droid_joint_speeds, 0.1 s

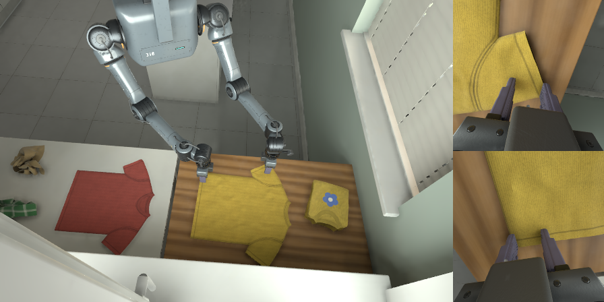R joints 29 -13 -19 60 -36 -92 -4, 523 16 804, 0 0 -100, 89 -45 0, 41. L joints 31 7 12 59 -36 -91 -95, 586 334 804, 0 0 -100, -90 45 0, 43. Torso joints 466. Base. Camera 1164 -182 2093, -48 23 -84, 36 93 5

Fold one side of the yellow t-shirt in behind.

[0.00, 0.01, -0.01, -0.01, 0.00, 0.02, 0.00, 0.56, -0.01, 0.01, -0.03, -0.03, 0.01, 0.04, 0.00, 0.54, 0.000, 0.000, 0.000, 0.00]
